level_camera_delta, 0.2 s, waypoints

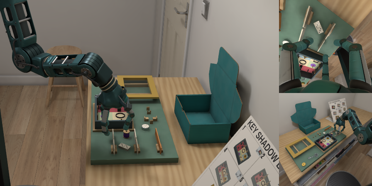R -61 706 1117, 0 100 0, -99 0 -11, 62, tips 0 -47 153, 31 18 153, -31 18 153. Base. Camera 803, 2 45 89, 100 -5 0

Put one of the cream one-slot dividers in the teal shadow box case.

R500500500500500500478t500512500i489493500m511493500 B500500500
